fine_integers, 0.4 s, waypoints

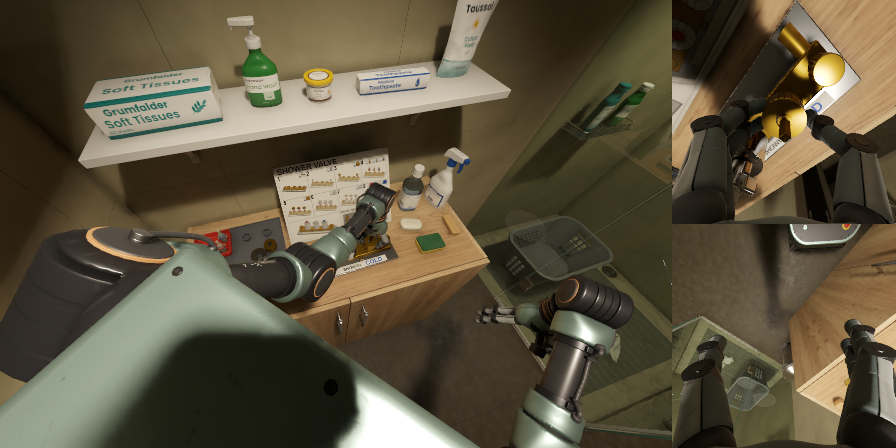R 462 -258 1013, 0 0 -100, 0 100 0, 126, tips 0 -75 146, 12 74 147, -12 74 147. L 576 179 910, 0 0 -100, -4 -100 0, 38, tips 0 29 145, 12 -26 146, -12 -26 146. Base. Head 32 54. Camera 117 38 1661, 50 31 -81, 53 -85 0
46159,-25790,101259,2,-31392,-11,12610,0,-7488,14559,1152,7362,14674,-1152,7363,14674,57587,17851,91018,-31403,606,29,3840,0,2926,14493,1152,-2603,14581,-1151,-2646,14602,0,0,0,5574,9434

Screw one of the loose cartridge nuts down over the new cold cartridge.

46142,-25788,101274,1,-31405,-4,12610,0,-7487,14560,1151,7360,14675,-1152,7360,14675,57578,17828,90994,-27812,14694,-53,2366,0,855,13807,1152,-1020,14170,-1151,-972,14105,10,5,-4,5572,9434
